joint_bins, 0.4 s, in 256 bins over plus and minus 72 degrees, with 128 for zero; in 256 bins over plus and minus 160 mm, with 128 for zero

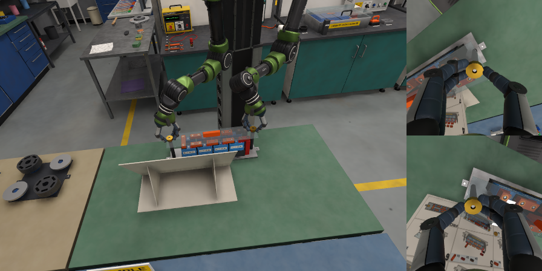R joints 52 -15 113 -18 -63 -150, 274 -513 149, 0 1 -100, -21 98 1, 23, tips 0 -24 145, 12 16 147, -12 17 147. L joints -60 12 84 -40 -102 -84, 360 -135 149, -1 0 -100, 74 67 -1, 23, tips 0 22 145, 12 -18 147, -12 -17 146. Torso joints 813. Base. Camera 1054 -543 859, -71 17 -69, 30 95 -7

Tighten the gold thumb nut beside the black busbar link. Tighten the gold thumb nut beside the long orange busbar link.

122 142 115 106 76 200 15 128 129 128 128 128 128 128 127 128 133 115 144 152 175 53 15 128 125 127 128 130 127 128 130 128 128 128 128 128
